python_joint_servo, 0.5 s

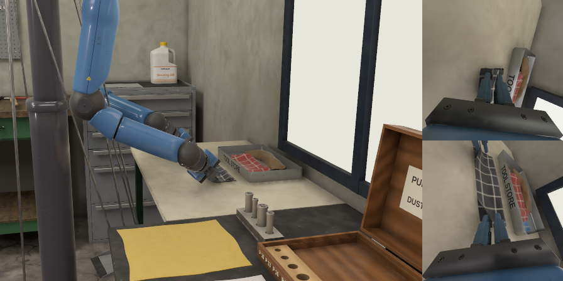R joints 11 -19 88 67 -55 24, 396 -106 831, 56 66 -51, 67 0 74, 13. L joints -40 -21 95 -51 -54 -21, 396 132 829, 73 21 -65, 67 0 74, 13. Torso joints 786. Base. Camera -31 -1522 1289, 27 93 -23, 96 -28 1
right.servo_j([0.194, -0.339, 1.532, 1.175, -0.958, 0.428])
right.gripper.move(0.013)
left.servo_j([-0.703, -0.362, 1.656, -0.886, -0.949, -0.363])
left.gripper.move(0.013)
torso.move(0.786)
base.move(0.000, 0.000, 0.000)

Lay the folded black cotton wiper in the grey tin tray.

right.servo_j([0.263, -0.362, 1.558, 1.165, -1.016, 0.402])
left.servo_j([-0.773, -0.389, 1.686, -0.893, -1.004, -0.316])
